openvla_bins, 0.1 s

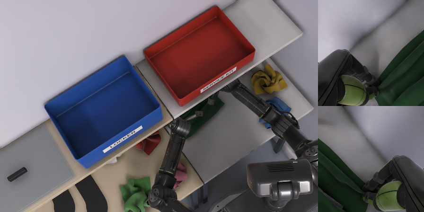R 213 -69 2077, 9 36 93, -81 -52 28, 0, tips 15 39 125, 22 51 126, 4 49 125, -13 47 122, -27 49 109. L 65 71 2037, 9 36 93, 53 77 -36, 0, tips 14 -39 125, 20 -51 126, 4 -50 126, -13 -47 122, -28 -49 109. Base. Camera 1932, -10 -37 -92

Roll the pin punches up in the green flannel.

128 128 128 128 128 128 0 128 128 128 128 128 128 128 128 128 128 128 128 128 128 128 128 128 129 128 128 128 0 128 128 128 128 128 128 128 128 128 128 128 128 128 128 128 128 128 128
